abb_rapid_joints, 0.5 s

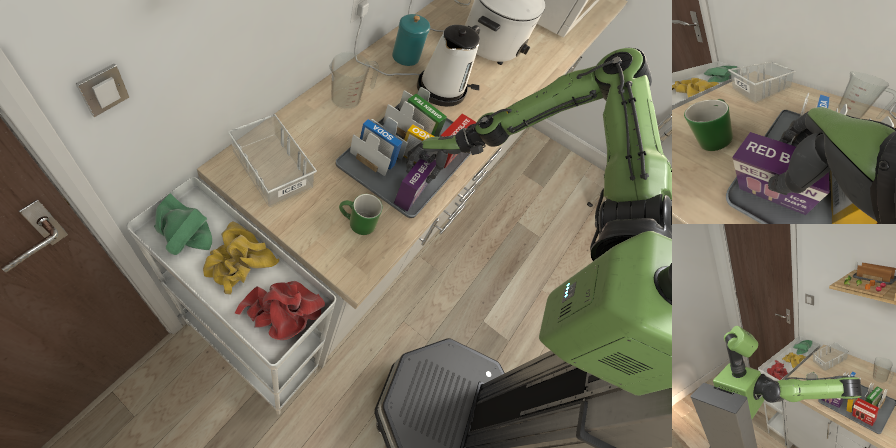R joints -44 108 109 -5 131, 468 -357 105, 7 40 -91, 99 -17 0, 44, tips 15 20 126, 24 79 126, 3 79 125, -10 40 66. Torso joints 738. Base. Camera 447 463 1049, 14 -50 -85, -90 -43 10
MoveAbsJ [-44.2,108.0,109.0,-5.4,131.1], vmax, fine, tool0;
g_MoveTo 44.0;
Set_thumb [15.1,20.2,126.1];
Set_index [24.1,79.1,126.5];
Set_middle [2.7,79.4,125.5];
Set_ring [-9.9,40.1,66.0];
Set_torso [737.8];
Set_base [0.0,0.0,0.0];

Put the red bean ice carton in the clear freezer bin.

MoveAbsJ [-44.2,108.0,109.1,-5.6,131.0], vmax, fine, tool0;
g_MoveTo 29.3;
Set_thumb [14.3,32.5,124.5];
Set_index [23.8,72.7,126.0];
Set_middle [2.8,74.0,124.2];
Set_ring [-9.9,40.4,66.5];
Set_torso [756.1];
